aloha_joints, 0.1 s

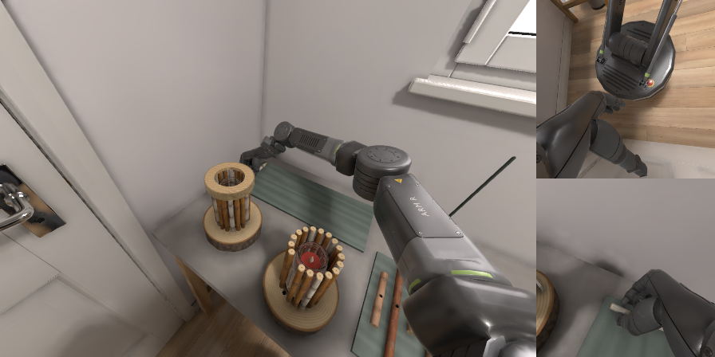R joints 97 34 -101 49 134 -54 -28, 671 -210 810, -21 31 -93, 83 56 0, 6, tips 15 32 124, 15 62 126, 6 44 74, -10 40 66, -21 39 60. L joints 11 61 -43 137 50 -85 -55, 220 262 639, 16 45 -88, 38 79 48, 96, tips 15 12 123, 21 -106 124, 4 -106 125, -13 -107 122, -28 -104 102. Torso joints 182. Base. Head -24 32. Camera 158 -37 1273, 68 -35 -65, -41 -91 7
[0.200, 1.073, -0.742, 2.395, 0.879, -1.486, -0.951, 1.00, 0.015, 0.012, 0.123, 0.021, -0.106, 0.124, 0.004, -0.106, 0.125, -0.013, -0.107, 0.122, -0.028, -0.104, 0.102, 1.696, 0.600, -1.762, 0.849, 2.333, -0.943, -0.487, 0.06, 0.015, 0.032, 0.124, 0.015, 0.062, 0.126, 0.006, 0.044, 0.074, -0.010, 0.040, 0.066, -0.021, 0.039, 0.060, 0.182, 0.000, 0.000, 0.000, -0.423, 0.558]

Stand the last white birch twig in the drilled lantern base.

[0.200, 1.073, -0.742, 2.395, 0.878, -1.486, -0.951, 1.00, 0.015, 0.012, 0.123, 0.021, -0.106, 0.124, 0.004, -0.106, 0.125, -0.013, -0.107, 0.122, -0.028, -0.104, 0.102, 1.687, 0.599, -1.758, 0.850, 2.331, -0.938, -0.490, 0.07, 0.015, 0.032, 0.125, 0.015, 0.062, 0.126, 0.006, 0.044, 0.074, -0.010, 0.040, 0.066, -0.021, 0.039, 0.060, 0.182, 0.000, 0.000, 0.000, -0.423, 0.558]
